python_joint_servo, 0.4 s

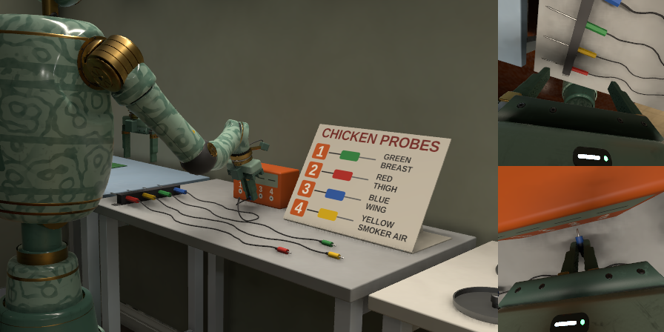R joints 42 15 -31 73 50 -99 61, 595 -212 38, 34 -4 -94, -12 -99 0, 11. L joints 90 27 -98 109 112 -98 113, 404 79 152, 0 1 -100, 0 -100 -1, 110. Torso joints 379. Base. Camera -872 -1364 461, 77 61 -17, 62 -78 1
right.servo_j([0.732, 0.258, -0.532, 1.280, 0.869, -1.735, 1.066])
right.gripper.move(0.011)
left.servo_j([1.564, 0.466, -1.715, 1.901, 1.956, -1.717, 1.976])
left.gripper.move(0.110)
torso.move(0.379)
base.move(0.000, 0.000, 0.000)

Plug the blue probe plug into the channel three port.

right.servo_j([0.776, 0.241, -0.538, 1.198, 0.859, -1.692, 1.028])
right.gripper.move(0.000)
left.servo_j([1.564, 0.466, -1.715, 1.899, 1.956, -1.717, 1.975])
